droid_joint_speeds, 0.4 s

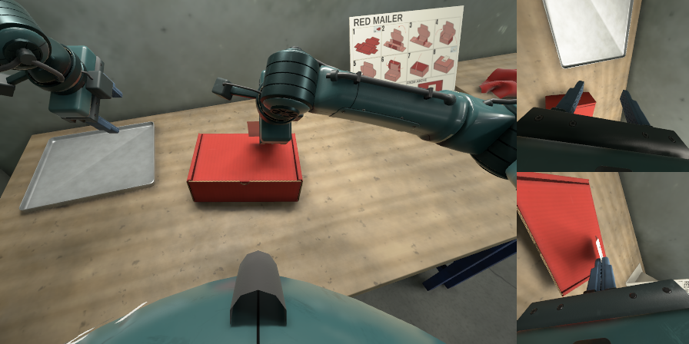R joints 80 23 -78 110 43 -90 -10, 518 -17 969, 66 9 -74, 75 1 67, 0. L joints 94 64 -86 112 -109 76 -39, 527 293 988, 52 1 -85, 85 1 52, 67. Torso joints 343. Base. Head 0 48. Camera 108 1 1269, 67 0 -74, 0 -100 0

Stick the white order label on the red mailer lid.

[0.00, 0.00, 0.00, 0.00, 0.00, 0.00, 0.00, 0.99, 0.00, 0.00, 0.00, 0.00, 0.00, 0.00, 0.00, 0.39, 0.000, -0.020, 0.072, 0.000, 0.00, 0.00]
